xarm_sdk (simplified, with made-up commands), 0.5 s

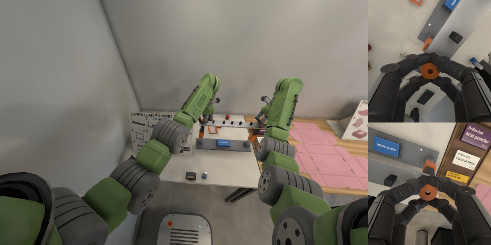R 620 -419 1074, 0 -1 -100, 33 -94 1, 0, tips 19 -8 145, 18 3 146, -18 3 145, -18 -7 146. L 622 -79 1072, 0 -1 -100, -85 -53 0, 0, tips 19 5 145, 18 -6 145, -18 -4 145, -18 7 145. Base. Camera 113 2 1666, 63 4 -77, 7 -100 0
right.set_servo_cartesian([620.4, -419.2, 1074.0, 179.6, 0.1, 19.5])
right.set_gripper_position(0)
right.move_thumb(19.2, -8.3, 145.2)
right.move_index(18.4, 3.0, 145.9)
right.move_middle(-18.4, 2.8, 145.3)
right.move_ring(-18.4, -6.7, 145.9)
left.set_servo_cartesian([622.3, -78.9, 1072.1, 179.8, -0.3, -58.0])
left.set_gripper_position(0)
left.move_thumb(19.3, 4.6, 145.1)
left.move_index(18.4, -5.6, 145.4)
left.move_middle(-18.4, -4.3, 145.1)
left.move_ring(-18.4, 7.2, 145.0)
base.move(0.0, 0.0, 0.0)

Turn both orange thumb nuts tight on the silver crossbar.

right.set_servo_cartesian([620.2, -419.0, 1074.3, 179.6, 0.1, 19.7])
right.set_gripper_position(186)
right.move_thumb(18.0, -23.3, 147.0)
right.move_index(18.4, 23.2, 146.5)
right.move_middle(-18.4, 22.9, 146.3)
right.move_ring(-18.4, -23.5, 146.5)
left.set_servo_cartesian([622.1, -79.1, 1072.8, 179.8, -0.3, -57.8])
left.set_gripper_position(186)
left.move_thumb(18.3, 23.2, 146.4)
left.move_index(18.4, -23.2, 146.4)
left.move_middle(-18.4, -23.3, 146.1)
left.move_ring(-18.4, 23.2, 146.0)
